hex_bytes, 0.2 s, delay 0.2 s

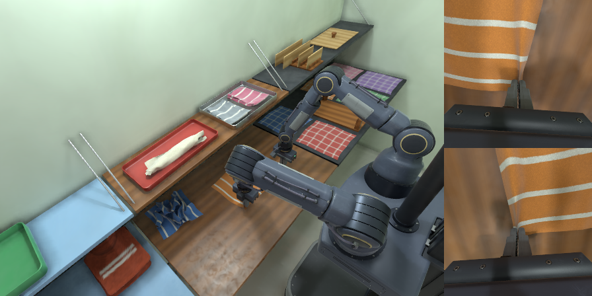R 226 991 881, 0 100 0, -71 0 71, 2. L 15 990 659, 0 100 0, 76 0 -65, 2. Base. Camera 1013, -7 69 73, 100 10 0

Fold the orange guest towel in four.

7F87237427FA8017E4FF47EC8DD74280B801825FFF800800800
